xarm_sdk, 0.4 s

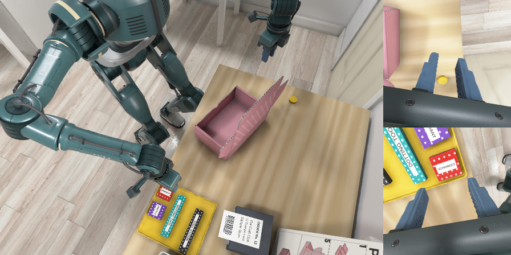R 491 -336 77, 3 3 -100, -98 -18 -4, 58. L 462 222 161, 0 0 -100, 3 100 0, 26. Base. Camera 723 -426 865, -34 32 -88, 74 67 -4
right.set_servo_cartesian([490.8, -335.8, 77.5, -177.8, 1.3, -79.6])
right.set_gripper_position(446)
left.set_servo_cartesian([461.8, 222.5, 161.4, 179.8, -0.3, 178.3])
left.set_gripper_position(201)
base.move(0.0, 0.0, 0.0)

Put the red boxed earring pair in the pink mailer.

right.set_servo_cartesian([492.0, -350.3, 73.5, -179.7, -0.4, -72.7])
left.set_servo_cartesian([461.9, 222.5, 161.4, 179.8, -0.3, 178.4])
base.move(0.2, 0.1, 0.0)
